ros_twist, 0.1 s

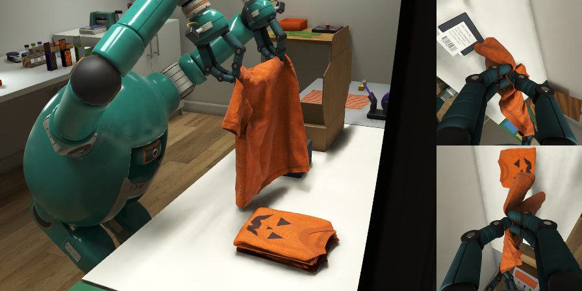R 486 -97 1133, 49 9 -87, -86 -9 -50, 0, tips 0 -4 142, 12 6 144, -12 5 144. L 501 118 1131, 48 -10 -87, 77 -43 47, 0, tips 0 6 146, 12 -5 148, -12 -4 146. Base. Camera 996 -1056 1408, -46 80 -38, 87 49 -3

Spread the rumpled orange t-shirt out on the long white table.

right_twist: {linear: {x: 0.040, y: -0.006, z: 0.067}, angular: {x: -0.04, y: -0.17, z: -0.01}}
right_gripper: {position: 0.000}
right_thumb: {thumb_x: 0.000, thumb_y: 0.000, thumb_z: 0.000}
right_index: {index_x: 0.000, index_y: 0.000, index_z: 0.000}
right_middle: {middle_x: 0.000, middle_y: 0.000, middle_z: 0.000}
left_twist: {linear: {x: 0.000, y: -0.004, z: 0.063}, angular: {x: -0.22, y: -0.18, z: 0.45}}
left_gripper: {position: 0.000}
left_thumb: {thumb_x: 0.000, thumb_y: 0.000, thumb_z: 0.000}
left_index: {index_x: 0.000, index_y: 0.000, index_z: 0.000}
left_middle: {middle_x: 0.000, middle_y: 0.000, middle_z: 0.000}
cmd_vel: {linear: {x: 0.000, y: 0.000}, angular: {z: 0.00}}
